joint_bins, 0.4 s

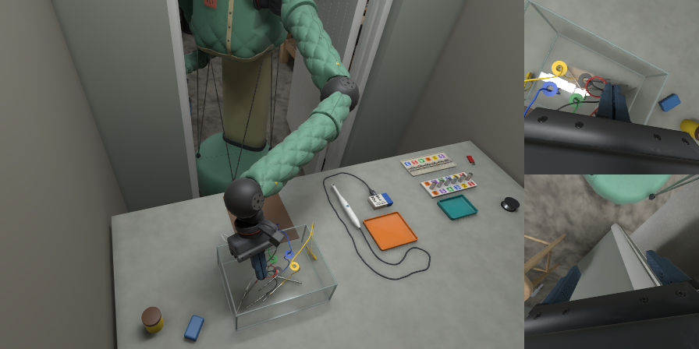R joints -34 4 -11 143 1 -100 1, 306 -158 673, 13 10 -99, -18 98 8, 110. L joints 73 43 -69 60 50 -82 -108, 1027 572 918, 25 36 -90, 82 -57 0, 2. Torso joints 673. Camera 1409 685 1678, -65 -23 -72, -39 92 6

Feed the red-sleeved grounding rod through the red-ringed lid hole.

128 128 128 128 128 128 128 255 131 118 128 117 126 129 127 10 128
